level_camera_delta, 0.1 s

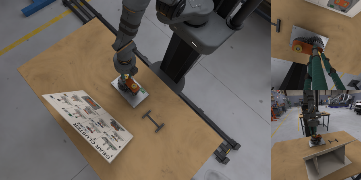R -27 810 356, 0 100 0, -96 0 -27, 38. Base. Camera 953, 3 94 33, 100 -3 0

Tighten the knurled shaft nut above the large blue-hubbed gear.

R500500500500449500485 B500500500
